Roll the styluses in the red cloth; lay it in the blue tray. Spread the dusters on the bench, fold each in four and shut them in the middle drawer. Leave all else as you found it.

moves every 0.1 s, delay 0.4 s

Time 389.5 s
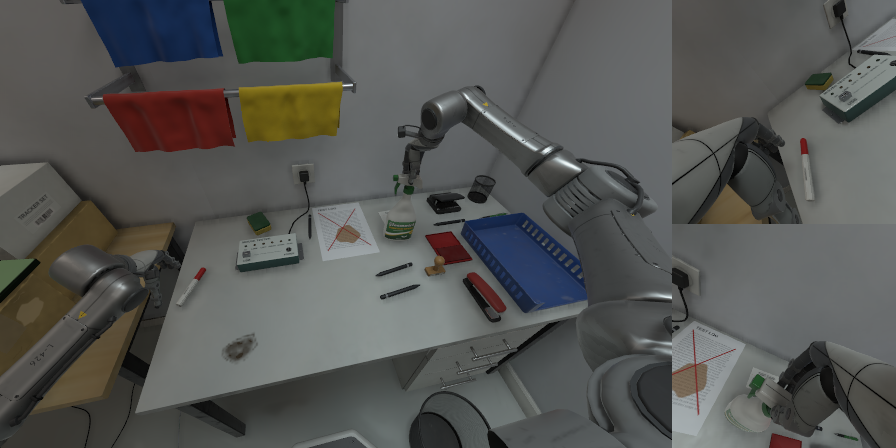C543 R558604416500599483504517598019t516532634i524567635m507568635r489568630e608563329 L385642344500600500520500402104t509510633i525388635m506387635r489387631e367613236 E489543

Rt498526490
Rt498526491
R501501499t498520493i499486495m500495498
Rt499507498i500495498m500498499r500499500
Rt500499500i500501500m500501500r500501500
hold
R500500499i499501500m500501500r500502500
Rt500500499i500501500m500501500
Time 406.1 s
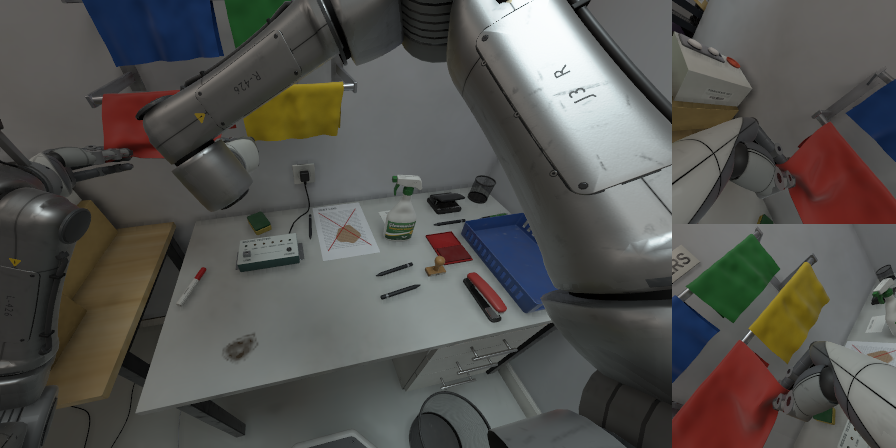C543 R436559373423525558563521574000t518545635i525554636m507551635r489552632e527494325 L391558364548525584588479457000t517457635i526448635m507449635r489449632e378614263 E489543

R508504476492500498500t504531486 L507503475491501499500t504468485e479483484
R508508477492500498500t504531486 L507507476492501499500t504468485e479484480
R508508477492500498500t504531486 L507508476492501498500t504468485
R509507477493500499500t504531486 L507507478492501498500t504468485e503503501
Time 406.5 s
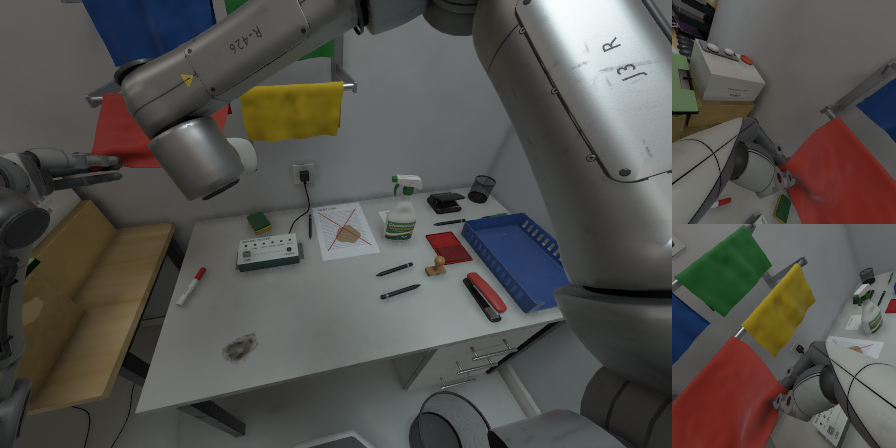C543 R438557362424536553564531571000t518545635i525554636m507551635r489552632e531489323 L394557353549536579587469461000t517457635i526448635m507449635r489449632e372607263 E489543

R509507478493500499500t504531486 L506504484494501499500t504468485e525519524
R507505486t504531486 L505502492t504468485e527517526
Rt504530485 Lt504468485e515509515
Rt504530485 Lt504468485
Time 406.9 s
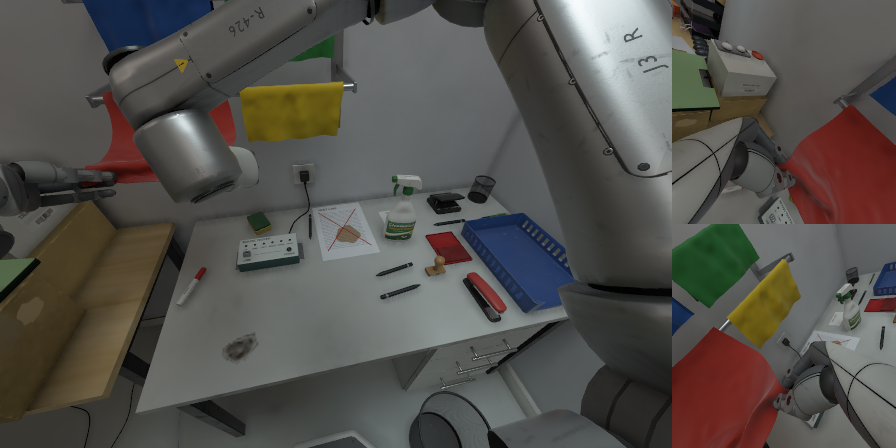C543 R441560353425544549565537567000t518545635i525555636m507551635r489552632e533488323 L396560343550544575586463465000t517457635i526448635m507449635r489449632e365602256 E489543

Rt504530485 L500499499t504468485
Rt504530486 Lt504468485
Rt504530486 Lt504468485
Rt504530486 Lt504468485
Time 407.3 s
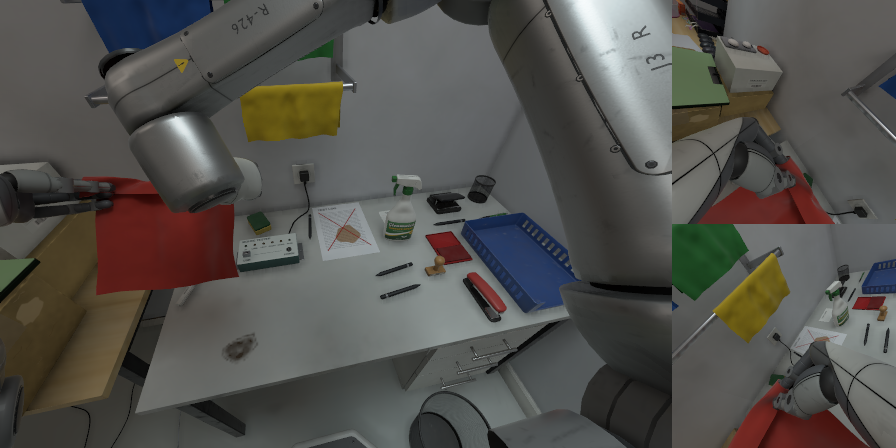C543 R443563347425548546565540564000t518545635i525555636m507551635r489552632e533488323 L397561338551547572585460466000t517457635i526448635m507449635r489449632e372607263 E489543

Rt504530486 Lt504468485
Rt504530486 L502498499t504468485
Rt504530486 Lt504468485
Rt504530486 Lt504468485
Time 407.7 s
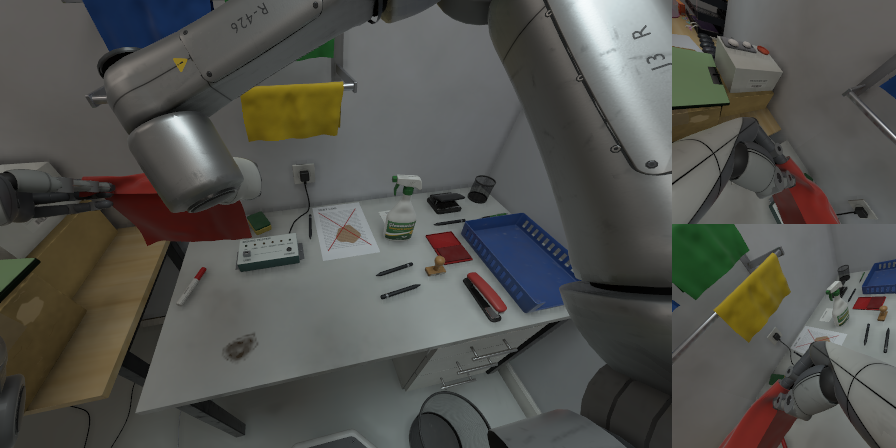C543 R443562347425548546565540564000t518545635i525555636m507551635r489552632e534488323 L397561339551547572585460466000t517457635i526448635m507449635r489449632e372607263 E489543

Rt504530486 Lt504468485
Rt504530486 Lt504468485
Rt504530486 Lt504468485
Rt504530486 Lt504468485
